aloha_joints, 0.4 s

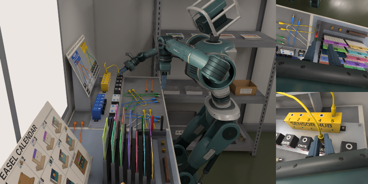R joints 62 75 -86 72 -27 22 -75, 578 -495 80, 79 30 -53, 36 -93 1, 14. L joints 145 65 -118 129 121 -95 60, 309 254 300, 0 0 -100, 0 100 0, 32. Torso joints 383. Base. Camera 427 1469 807, 0 -91 -41, -100 -1 2
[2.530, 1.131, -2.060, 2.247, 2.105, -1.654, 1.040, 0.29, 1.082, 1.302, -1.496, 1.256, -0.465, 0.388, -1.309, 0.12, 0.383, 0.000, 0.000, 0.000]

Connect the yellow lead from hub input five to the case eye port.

[2.530, 1.130, -2.059, 2.247, 2.105, -1.653, 1.040, 0.29, 1.043, 1.287, -1.469, 1.235, -0.431, 0.386, -1.354, 0.06, 0.383, 0.000, 0.000, 0.000]
